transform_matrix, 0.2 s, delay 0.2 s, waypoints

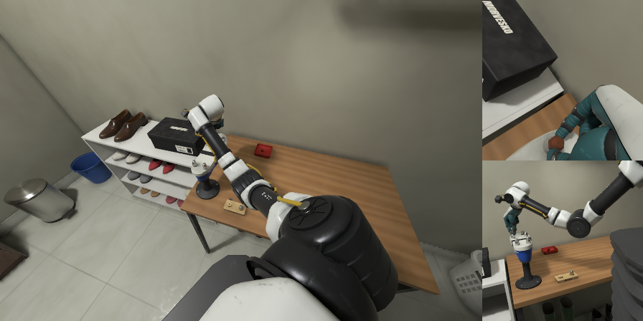R 582 -439 211, -1 0 -100, 78 -62 0, 4, tips 15 33 124, 16 60 125, 7 45 63, -10 42 56, -21 40 51. Base. Head -47 45. Camera 55 -63 687, 47 -51 -72, -73 -68 1
matrix: 0.622 0.783 -0.006 0.582 0.783 -0.622 -0.002 -0.439 -0.005 -0.004 -1.000 0.211; gripper: 0.004; thumb: 0.015 0.033 0.124; index: 0.016 0.060 0.125; middle: 0.007 0.045 0.063; ring: -0.010 0.042 0.056; little: -0.021 0.040 0.051
base: 0.000 0.000 0.000
head: -0.819 0.787

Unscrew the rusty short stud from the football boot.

matrix: -0.256 0.967 -0.002 0.584 0.967 0.256 -0.003 -0.438 -0.003 -0.002 -1.000 0.211; gripper: 0.000; thumb: 0.017 0.049 0.119; index: 0.018 0.047 0.121; middle: 0.007 0.044 0.063; ring: -0.010 0.043 0.056; little: -0.021 0.041 0.051
base: 0.000 0.000 0.001
head: -0.817 0.787
